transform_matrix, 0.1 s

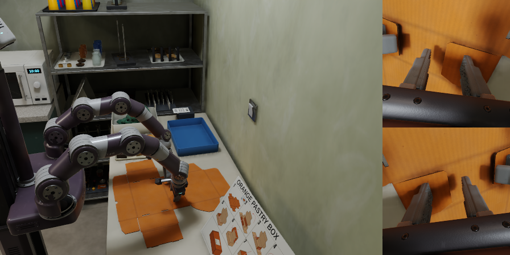R 540 -53 834, -1 41 -91, -1 91 41, 47. L 541 69 834, -1 -41 -91, -1 91 -41, 47. Base. Camera 246 -1126 1803, 29 83 -48, 95 -32 2
right matrix: -1.000 -0.011 -0.011 0.540 -0.014 0.911 0.411 -0.053 0.006 0.411 -0.912 0.834; gripper: 0.047
left matrix: -1.000 -0.013 -0.006 0.541 -0.010 0.913 -0.408 0.069 0.011 -0.408 -0.913 0.834; gripper: 0.047
base: 0.000 0.000 0.000

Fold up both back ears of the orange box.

right matrix: -1.000 -0.011 -0.011 0.537 -0.015 0.918 0.396 -0.070 0.005 0.397 -0.918 0.855; gripper: 0.052
left matrix: -1.000 -0.011 -0.001 0.537 -0.010 0.921 -0.390 0.085 0.006 -0.390 -0.921 0.855; gripper: 0.052
